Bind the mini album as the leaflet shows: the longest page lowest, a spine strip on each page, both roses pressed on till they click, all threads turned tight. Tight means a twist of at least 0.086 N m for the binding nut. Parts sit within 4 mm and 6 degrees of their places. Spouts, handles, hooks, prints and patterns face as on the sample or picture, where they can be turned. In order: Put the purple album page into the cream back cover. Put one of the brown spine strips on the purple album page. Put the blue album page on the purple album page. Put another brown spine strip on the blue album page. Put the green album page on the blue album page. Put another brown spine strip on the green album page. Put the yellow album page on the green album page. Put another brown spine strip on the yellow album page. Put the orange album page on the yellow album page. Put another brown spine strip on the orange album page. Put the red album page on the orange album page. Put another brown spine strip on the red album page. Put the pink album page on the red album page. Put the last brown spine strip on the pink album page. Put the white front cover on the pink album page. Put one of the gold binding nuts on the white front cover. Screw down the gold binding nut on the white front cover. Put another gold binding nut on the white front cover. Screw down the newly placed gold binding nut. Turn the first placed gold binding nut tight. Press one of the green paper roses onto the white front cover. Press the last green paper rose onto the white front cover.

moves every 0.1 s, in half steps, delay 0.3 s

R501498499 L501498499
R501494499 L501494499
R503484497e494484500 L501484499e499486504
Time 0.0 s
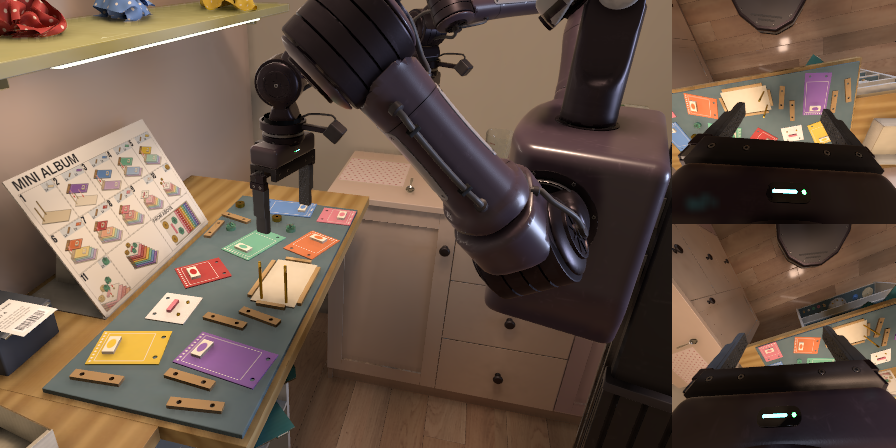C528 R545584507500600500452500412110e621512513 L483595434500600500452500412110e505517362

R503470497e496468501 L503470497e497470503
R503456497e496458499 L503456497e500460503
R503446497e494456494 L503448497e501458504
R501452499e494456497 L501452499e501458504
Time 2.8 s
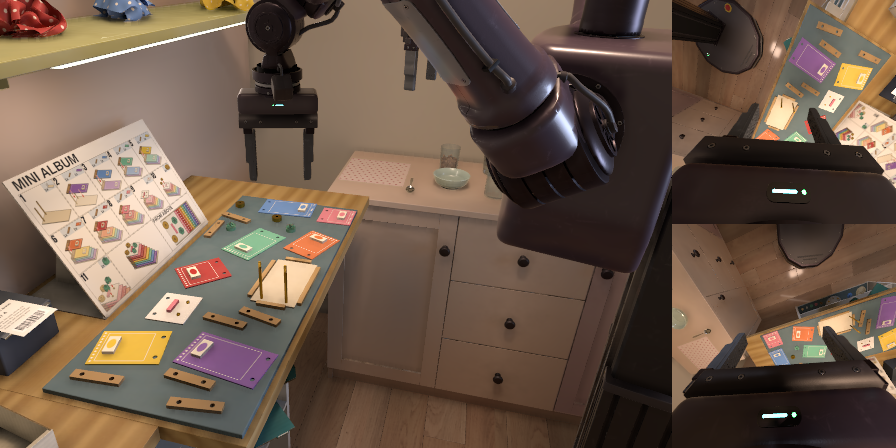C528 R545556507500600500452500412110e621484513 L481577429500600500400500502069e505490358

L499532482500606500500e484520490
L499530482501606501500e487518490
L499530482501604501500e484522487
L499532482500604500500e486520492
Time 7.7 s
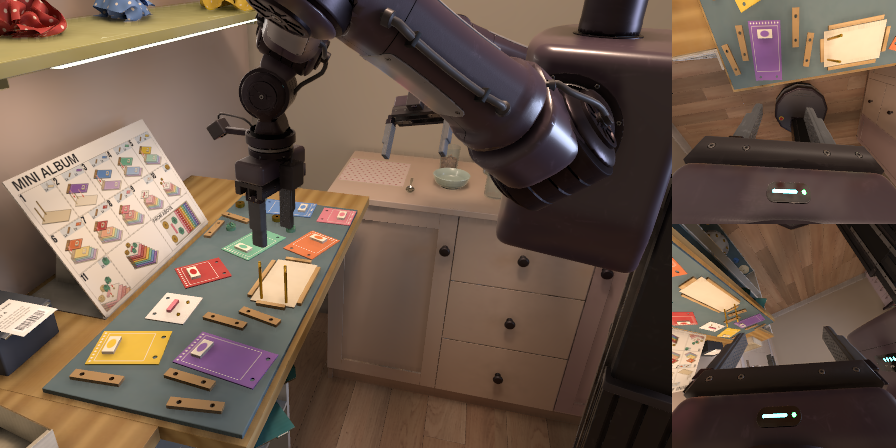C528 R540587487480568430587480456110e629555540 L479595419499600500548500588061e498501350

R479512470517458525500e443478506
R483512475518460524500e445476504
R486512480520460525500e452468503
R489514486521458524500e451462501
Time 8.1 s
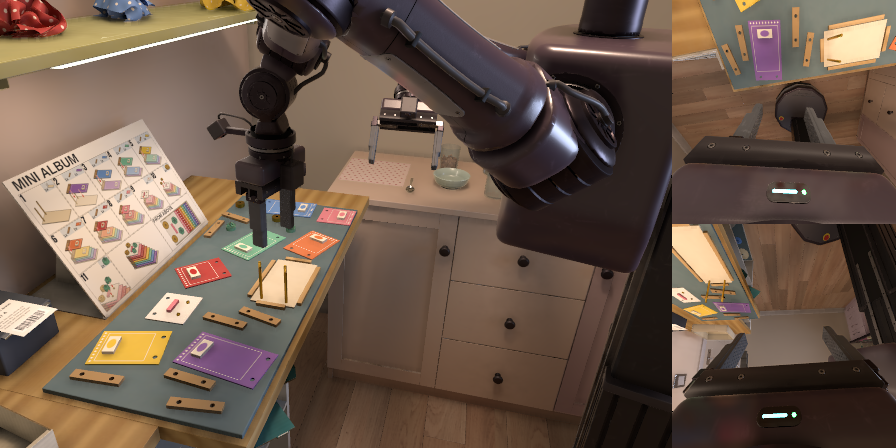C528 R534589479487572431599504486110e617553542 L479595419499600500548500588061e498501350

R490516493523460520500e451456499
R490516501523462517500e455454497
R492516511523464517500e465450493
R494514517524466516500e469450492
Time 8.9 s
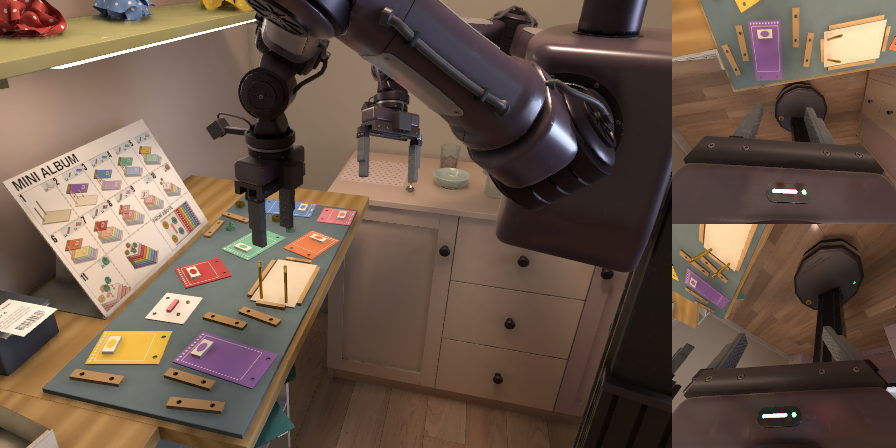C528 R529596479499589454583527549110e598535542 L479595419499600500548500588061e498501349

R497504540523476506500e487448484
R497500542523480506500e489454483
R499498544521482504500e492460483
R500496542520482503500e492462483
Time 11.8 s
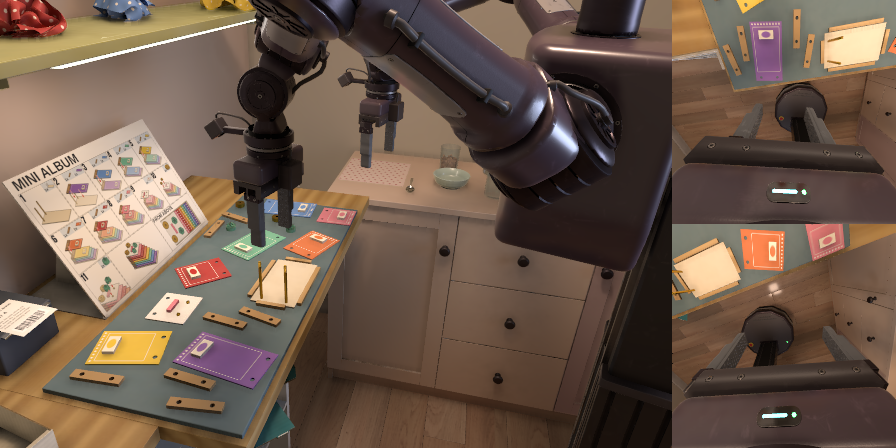C528 R524595507500600500546500589110e590506534 L478595418499600500546500589061e497501351

B545473538
B545473538
B542474536
B538477533
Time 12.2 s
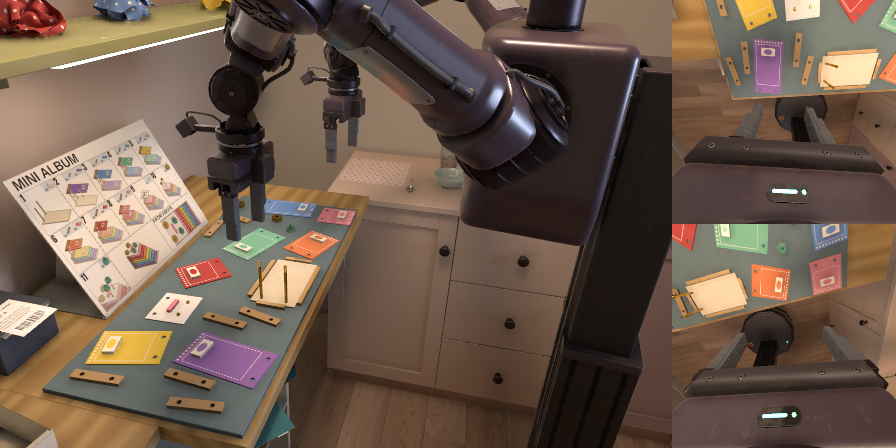C528 R501596519500600500536500593110e561506554 L465595425500600500536500593061e492501360

B531481527
B524486520
B515491513
hold
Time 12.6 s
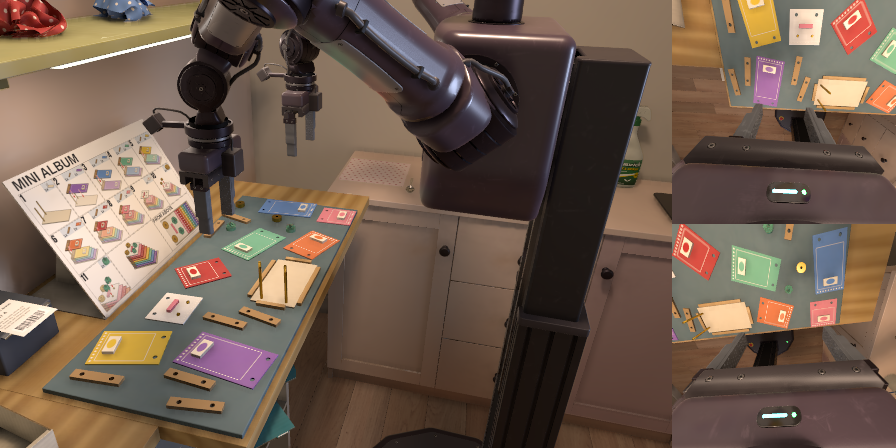C528 R481596525500600500527500596110e541506564 L455595429499600500527500596061e489501365

hold
hold
hold
hold
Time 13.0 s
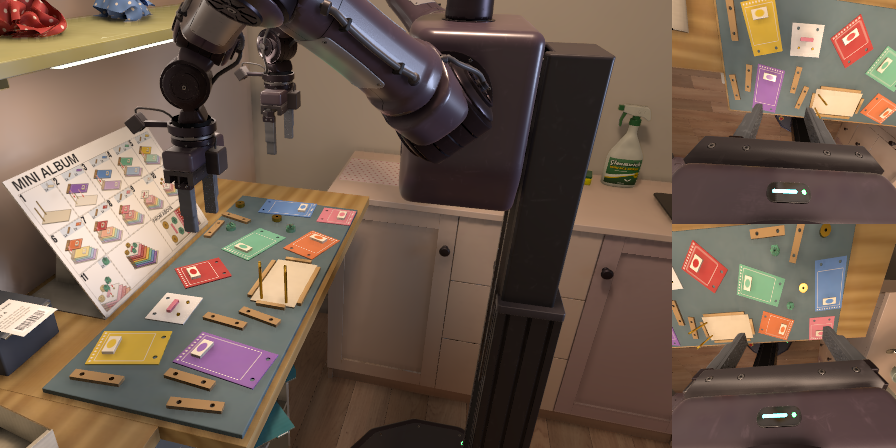C528 R471596527500600500523500597110e531506569 L449595430500600500522500597061e487501367

hold
hold
hold
hold
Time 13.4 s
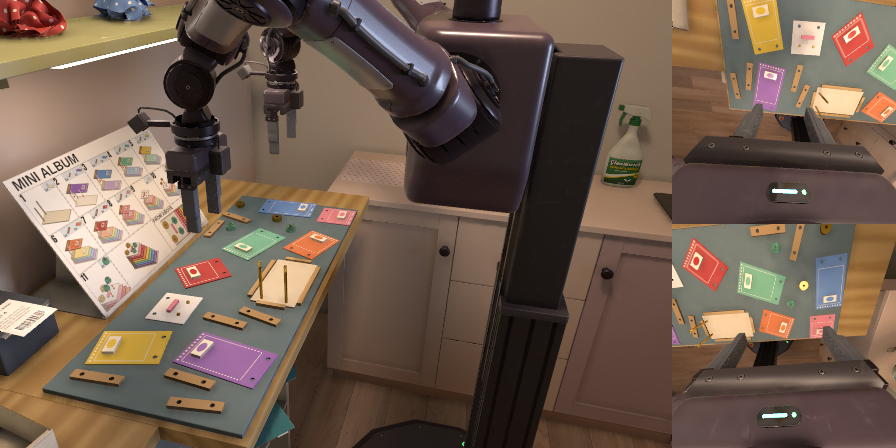C528 R473595527500600500523500597110e531506569 L451595429499600500523500597061e487501368

hold
R506514511500500500460 L501500499500488500494
R508534531500498500460 L500506497500470500500
R516558558500498500460 L500516497500444500500
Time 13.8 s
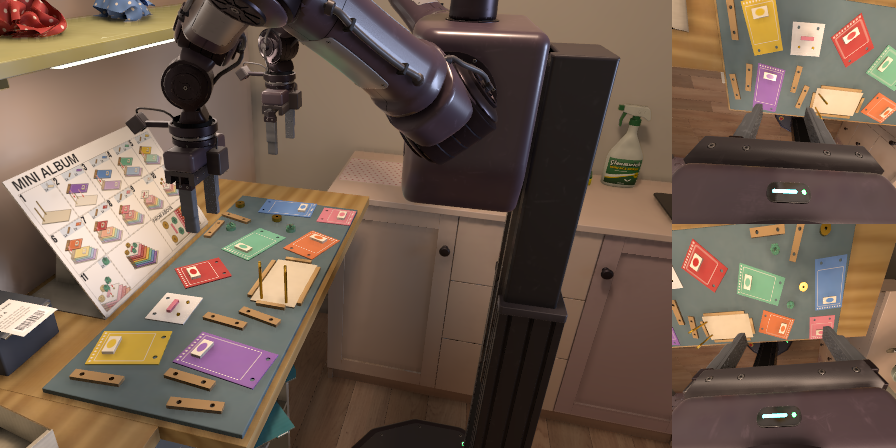C528 R472596527500600500523500597110e531506569 L450595429499600500523500597061e487501368

R523580582500496500500 L500528494500422500500
R530592600e540572551 L500542492500408500500e482528496
R531596607500496503460e548590551 L500552489501400501500e480532497
R528598596501496501467e541586538 L499560487501396501500e480540494
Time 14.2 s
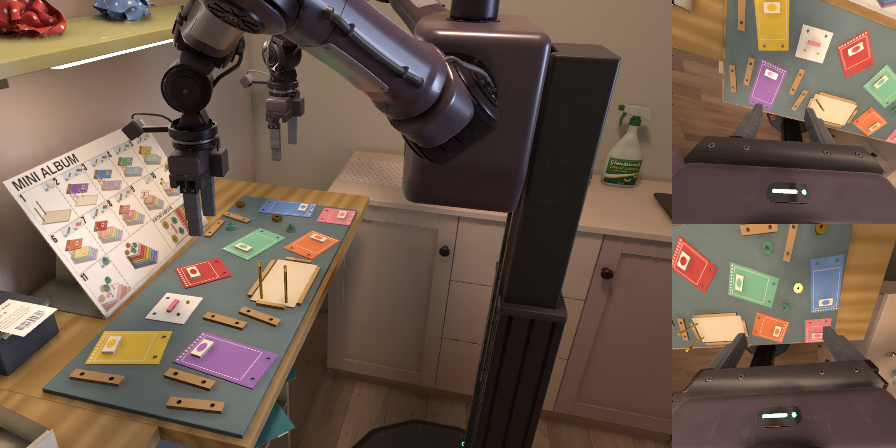C528 R474603534501600500522500598110e533510573 L450597429500600500499500600061e485503367

R523596574501496501500e524576524 L499564484500396500500e476560487
R513588541e507562513 L496564479500396500500
R506578517e493548504 L496566476500396500500
R501552504e489536500 L497566477500396500500
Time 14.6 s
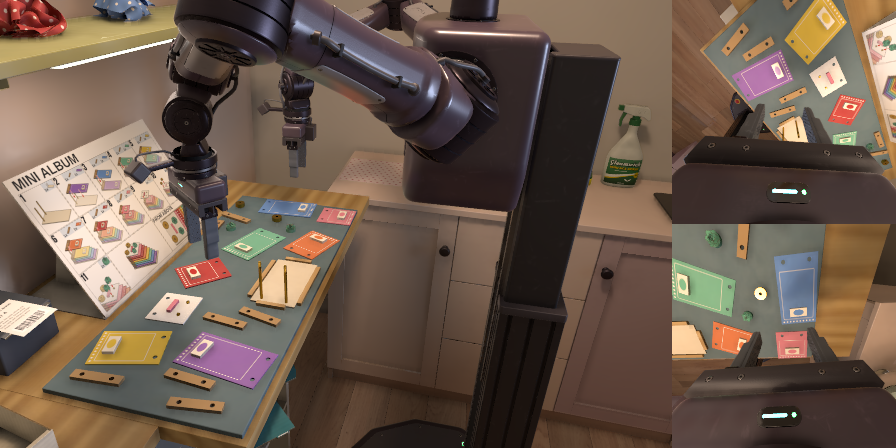C528 R480625556500600499519500598059e543527583 L449608427500600500431500573055e482511365

R501526499e490520499 L497564480501394501500
R503508497e492510497 L499562484501396501500
L499562487500396500500
R501498499 L499558487500400500500
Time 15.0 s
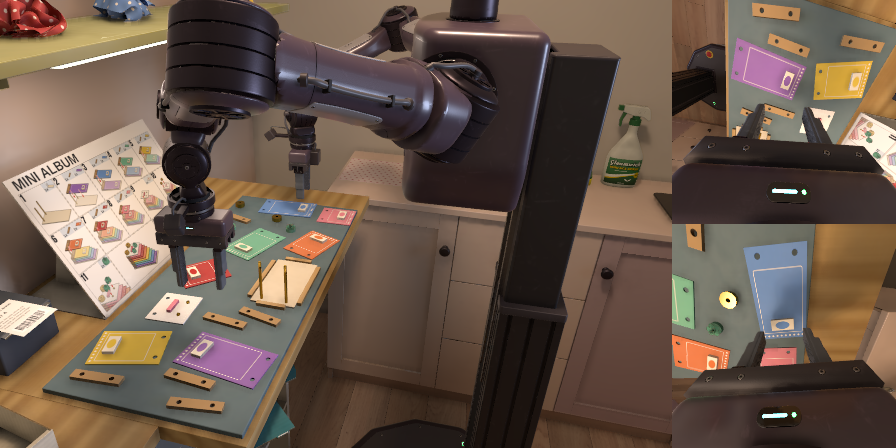C528 R481642562500600500518500598054e544539585 L448625422500600500400500491055e478525362

L499548490500408500500
L501536493500428500500
L501522496501452501500e496514504
L501510499501474501500e497508503
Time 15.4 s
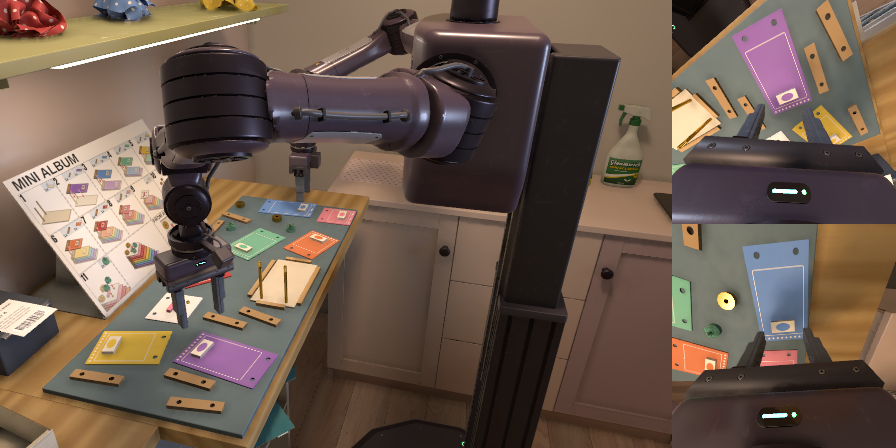C528 R482643562500600500518500598054e544540585 L447637420500600500429500430055e476533361

L501502499e499510501
Le499508501
hold
hold
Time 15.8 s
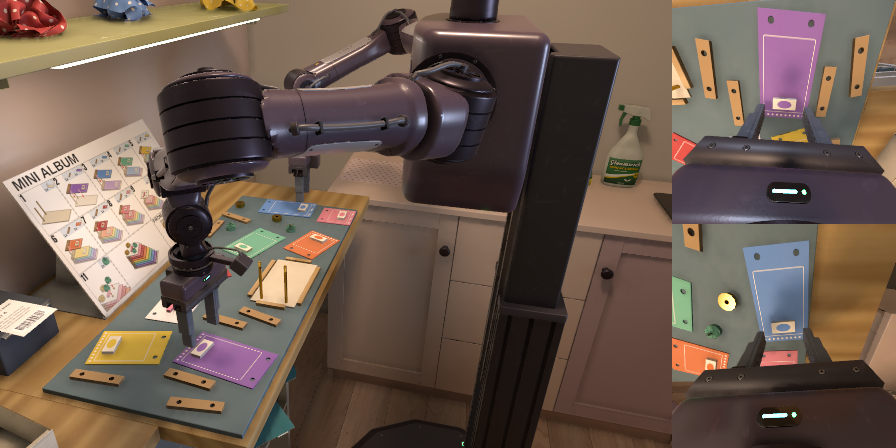C528 R481643562500600500518500598054e544540585 L447643419500600500462500407055e476537361

hold
L501504499
L499512499
L499524499
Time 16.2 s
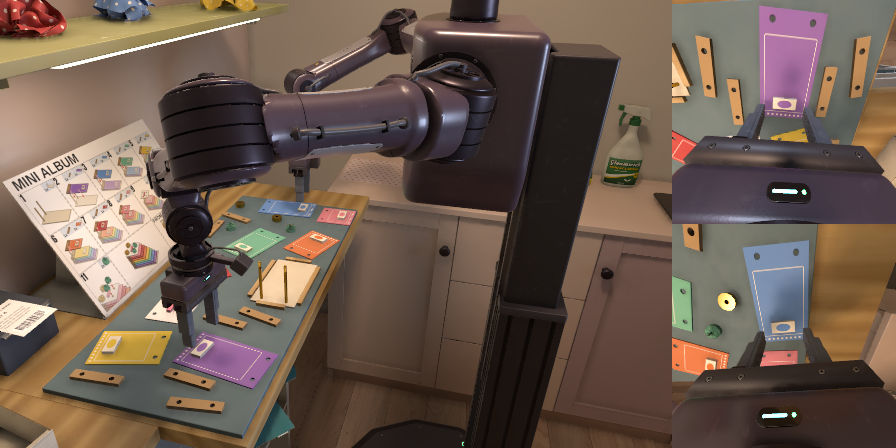C528 R481643562500600500518500598054e544540585 L447643419500600500463500407055e476538360

L500532500
L501530499
L501524499
L503514500
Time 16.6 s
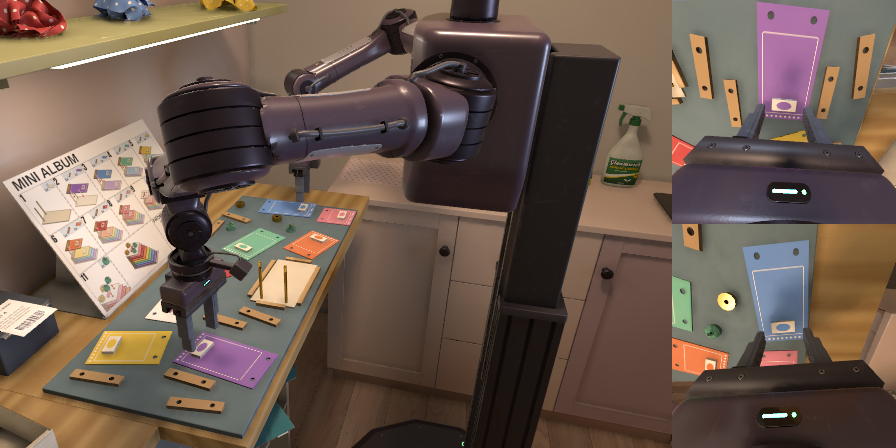C528 R481643562500600500518500598054e544540585 L447646419500600500462500407055e475539361

hold
L501500499
L501500499500500500474
hold
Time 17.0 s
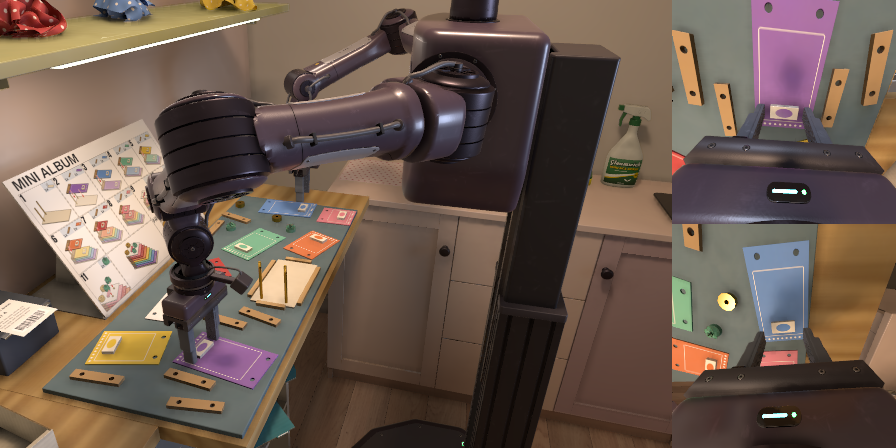C528 R481643562500600500518500598054e544540585 L447652419500600500463500407055e474542363

hold
hold
hold
hold
hold
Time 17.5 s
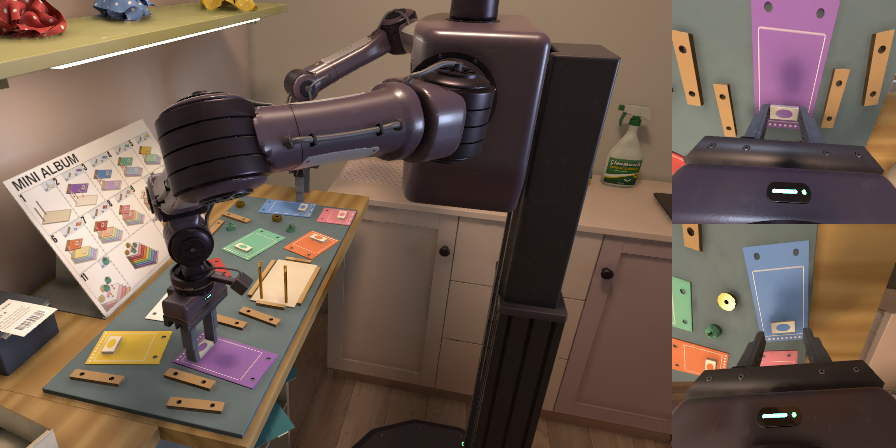C528 R481643562500600500518500598054e544540585 L447652419500600500463500407039e474542363

hold
L501484499
L503464500500502500500
L506438511500508500500
L514418525500516500500e500460506
L524412552500530500500e489456525
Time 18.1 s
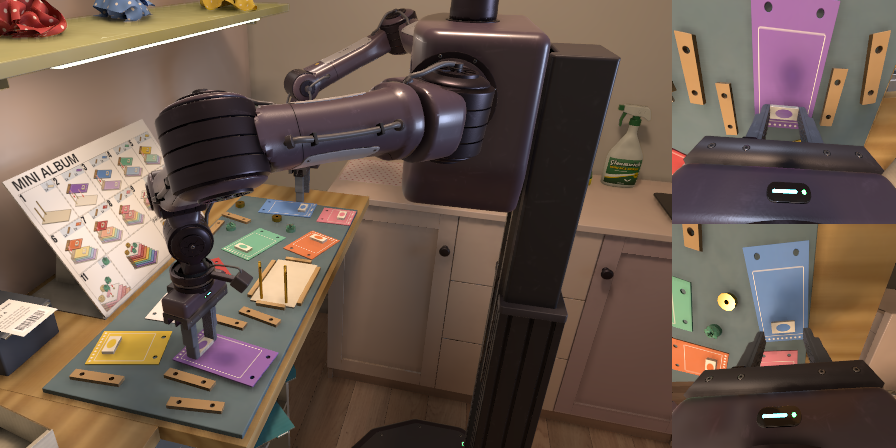C528 R481643562500600500518500598054e544540585 L447650419500600500462500407039e475542362

L535420578500546500500e477456551
L545446599499562499500
L550470612499572499500
L550486615500578500500
